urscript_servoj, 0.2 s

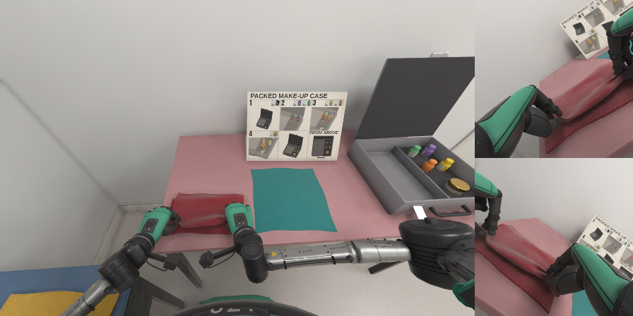R joints 41 35 -98 114 -27 -72 101, 368 7 46, 38 15 -91, 91 11 40, 1, tips 16 35 125, 22 51 126, 4 50 126, -12 47 121, -27 49 109. L joints -28 40 -18 122 -24 -27 61, 369 184 41, 39 -16 -91, -91 8 -41, 0, tips 14 -36 124, 24 -50 126, 3 -50 123, -10 -43 56, -22 -42 51. Torso joints 354. Base. Head -3 44. Camera 95 -4 613, 70 -4 -72, -5 -100 0
servoj([0.7186, 0.6032, -1.7077, 1.9890, -0.4757, -1.2631, 1.7608]) # right
rq_move(252) # right
set_thumb([0.016, 0.035, 0.125]) # right
set_index([0.022, 0.051, 0.126]) # right
set_middle([0.004, 0.050, 0.126]) # right
set_ring([-0.012, 0.047, 0.121]) # right
set_little([-0.027, 0.049, 0.109]) # right
servoj([-0.4898, 0.7016, -0.3092, 2.1289, -0.4124, -0.4669, 1.0733]) # left
rq_move(255) # left
set_thumb([0.014, -0.036, 0.124]) # left
set_index([0.024, -0.050, 0.126]) # left
set_middle([0.003, -0.050, 0.123]) # left
set_ring([-0.010, -0.043, 0.056]) # left
set_little([-0.022, -0.042, 0.051]) # left
set_torso([0.354])
set_base([0.000, 0.000, 0.0000])
set_head([-0.0519, 0.7694])

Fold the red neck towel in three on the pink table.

servoj([0.7077, 0.6016, -1.7127, 1.9872, -0.4904, -1.2673, 1.7666]) # right
rq_move(255) # right
set_thumb([0.019, 0.070, 0.109]) # right
set_index([0.019, 0.030, 0.117]) # right
set_middle([0.005, 0.041, 0.121]) # right
servoj([-0.5113, 0.6877, -0.2986, 2.1257, -0.4339, -0.4475, 1.0784]) # left
set_thumb([0.019, -0.068, 0.109]) # left
set_index([0.018, -0.032, 0.117]) # left
set_middle([0.005, -0.040, 0.118]) # left
set_ring([-0.010, -0.043, 0.055]) # left
set_little([-0.021, -0.041, 0.051]) # left
set_head([-0.0527, 0.7678])
